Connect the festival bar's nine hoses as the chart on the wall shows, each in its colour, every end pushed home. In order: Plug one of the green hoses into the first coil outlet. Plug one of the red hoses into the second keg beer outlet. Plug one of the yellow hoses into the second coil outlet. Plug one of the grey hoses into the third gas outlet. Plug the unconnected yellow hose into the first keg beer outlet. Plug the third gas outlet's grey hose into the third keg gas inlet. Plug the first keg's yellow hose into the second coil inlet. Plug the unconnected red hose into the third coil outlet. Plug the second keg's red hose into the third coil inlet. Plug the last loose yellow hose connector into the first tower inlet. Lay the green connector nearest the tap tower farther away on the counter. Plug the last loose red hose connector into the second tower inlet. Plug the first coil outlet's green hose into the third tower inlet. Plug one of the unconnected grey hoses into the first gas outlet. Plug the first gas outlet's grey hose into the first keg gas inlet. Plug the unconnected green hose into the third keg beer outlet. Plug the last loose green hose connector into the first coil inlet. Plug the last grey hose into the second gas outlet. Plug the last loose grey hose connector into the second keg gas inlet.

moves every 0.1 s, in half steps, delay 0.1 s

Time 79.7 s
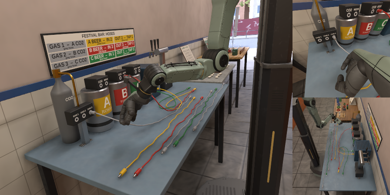C518 R467594446459582460461524589008t522537629i524576631m508552589r487548580e578540489

R517530451517454507500
R514534451517454507500
R510540451517452507500
R506544449517454507500
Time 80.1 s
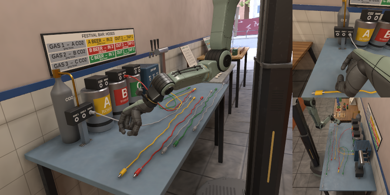C518 R471601435470586460431509572008t522537629i524576631m508552589r487548580e581540489

R501548453513462505500
R497550458510470503500
R494544467506484501500
R494536477
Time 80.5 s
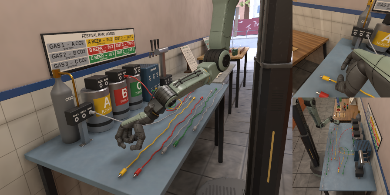C518 R472612425478590462412499548008t522537629i524576631m508552589r487548580e578539486

R495522486498500501500
R495512493
R499506498
R500502500
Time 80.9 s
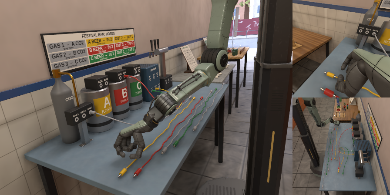C518 R471617421478590462411498546008t522537629i524576631m508552589r487548580e575538483

hold
hold
R493510490499500496500
R488522479498500494500
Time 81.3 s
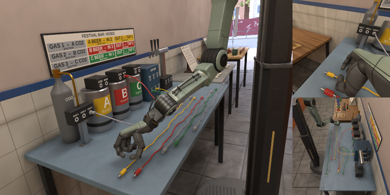C518 R471618421479590462411499547008t522537629i524576631m508552589r487548580e574538483

R482530471496500491500
R485536472493500487500
R487532478493500490500
R492528486
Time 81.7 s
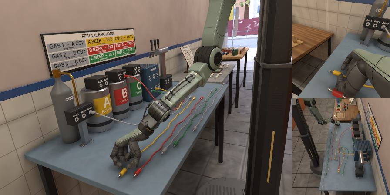C518 R468625415485590458412507546008t522537629i524576631m508552589r487548580e566535476

R495520493
R499512498
R502510499500500497500
hold
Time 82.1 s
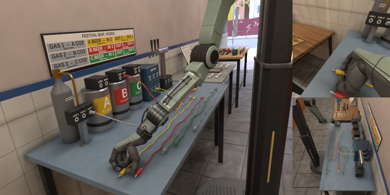C518 R466628413486589457412508546008t522537629i524575629m508552589r487548580e561532472

hold
Ri499502502
R503508500i499502503
Rt500502500i499500502
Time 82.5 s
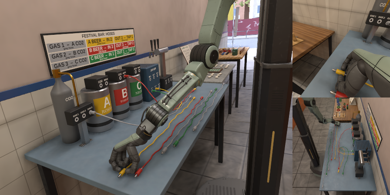C518 R466628413486590458412508546007t522537629i524574629m508552589r487548580e560532472

Rt500504500i500497502
R503508500t500504500
Rt500504500i500496501
Rt501500499i500499500
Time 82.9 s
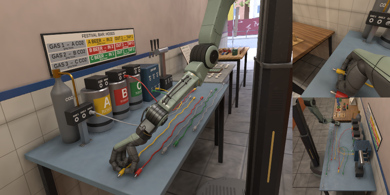C518 R466628413486590458412508546003t522540629i524572630m508552589r487548580e560532472

Rt501509495i501492496m500500498r500500498
Rt502517490i503485491m500500496r500500496
Rt503521489i504482490
Rt503519490m500500496r500500496
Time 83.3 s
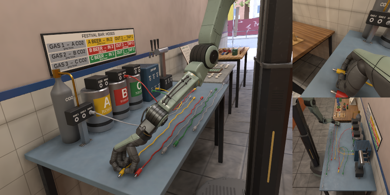C518 R466628413487590458412509546000t522542627i525570628m508552586r487548577e560532472

Rt503520490i503482491m500500496r500500497
Ri504481490m500500496r500500497
Rm500500496r500501497
hold
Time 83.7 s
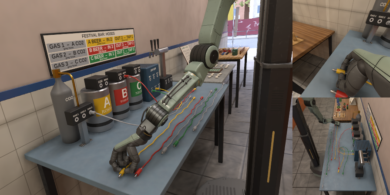C518 R466628413487590458412509546000t522542627i525570629m508552582r487549573e560532472

Rm500500496r500501497
hold
Rm500501497r500501497
R502508503
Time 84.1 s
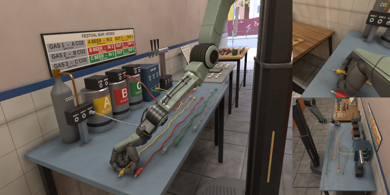C518 R466628413487590458412509546000t521542627i524570629m508553577r487550569e560532472

hold
Rm500501499r500501499
R503500505
R506484508500502500500
R505462511498504501500
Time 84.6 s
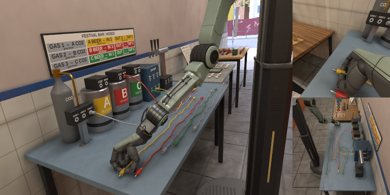C518 R467628413487590458412509546001t521542627i524570629m508554576r487551567e561532472

R503440515494510502500t504518491i503483491
R504430519488516501500t504520489i504482489
R500422524484522502500
R498414531481528504500t504520489
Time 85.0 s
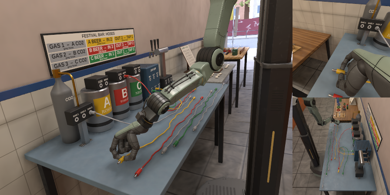C518 R467614417482587454416511554001t521542628i525570629m508554576r487551567e569536479

R495412541476532505500
R492414547475534503500
R489420557474534501500
R488428563473536500500
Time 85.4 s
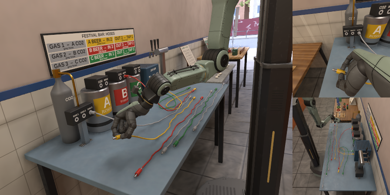C518 R465595426467577446431520570000t521542628i524570629m508554575r487551567e577539486

R486436566472538498500
R485440572472538495500
R485446579474536494500
R487454585477536492500
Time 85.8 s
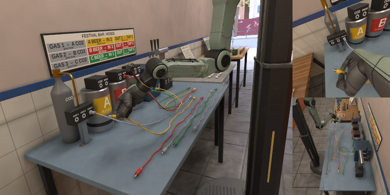C518 R462580441453566442453537580000t522542628i524570629m508554575r487551567e581540491

R488460590477538489500
R489464591478538486500
R490468596481538484500
R491470597486536483500
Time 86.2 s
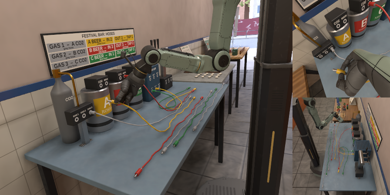C518 R459572461443561445480555581000t522542628i524570629m508554575r487551567e581540494

R493474601487536482500
R494478602489538481500
R493480603490538480500
R491484605490536480500
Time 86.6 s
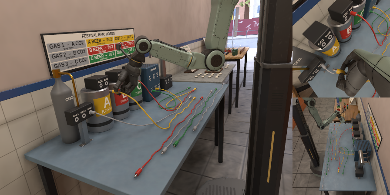C518 R457566483437564455510563577000t522542628i524570629m508554575r487551567e575540495

R488486597493532483500
R486488584495530486500
R485492565499522488500
R481494546500512493500
